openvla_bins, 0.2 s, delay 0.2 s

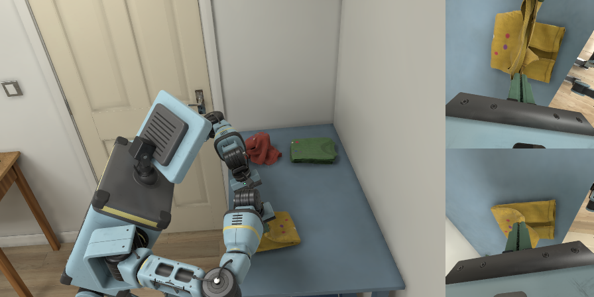R 154 291 1366, 35 60 72, -91 41 10, 2. L 128 209 1487, 41 83 38, -91 40 10, 2. Base. Camera 1157, -11 -81 -57

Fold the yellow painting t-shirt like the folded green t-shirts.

120 143 136 130 133 121 0 120 142 137 129 133 121 0 128 128 128
